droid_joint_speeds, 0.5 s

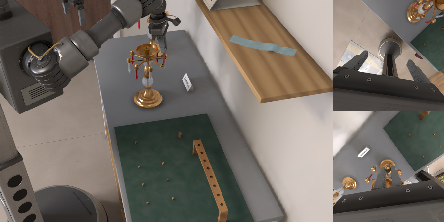R joints 113 6 -123 76 -72 21 31, 621 -149 343, 10 -14 -99, -81 -59 1, 16. L joints 134 20 -101 130 -65 35 -157, 368 122 465, 0 0 -100, 0 -100 0, 110. Torso joints 863. Base. Camera -323 -1255 1312, 49 56 -68, 76 -65 1

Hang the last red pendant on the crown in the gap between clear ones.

[-0.02, -0.08, 0.00, -0.11, -0.02, 0.04, 0.00, 1.00, 0.00, 0.01, 0.00, 0.01, 0.00, 0.00, -0.01, 0.00, 0.000, 0.000, 0.000, 0.000]
